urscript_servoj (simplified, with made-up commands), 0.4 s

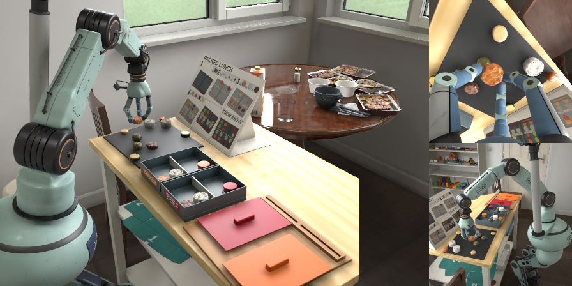R joints -66 38 81 -10 58 36, 212 535 92, -2 0 -100, 82 58 -1, 30, tips 0 -45 147, 11 6 148, -10 7 147. Torso joints 205. Base. Camera 196 -1033 752, 18 88 -45, 98 -20 0
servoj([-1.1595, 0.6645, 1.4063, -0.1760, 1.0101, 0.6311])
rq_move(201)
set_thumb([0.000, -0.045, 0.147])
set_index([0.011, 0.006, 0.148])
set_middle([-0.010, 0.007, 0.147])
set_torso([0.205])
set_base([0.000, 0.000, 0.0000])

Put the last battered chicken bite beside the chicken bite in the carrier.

servoj([-1.0417, 0.4562, 1.7155, -0.1399, 0.9365, 0.8687])
rq_move(228)
set_thumb([0.000, -0.039, 0.147])
set_index([0.006, 0.003, 0.145])
set_middle([-0.005, 0.003, 0.144])
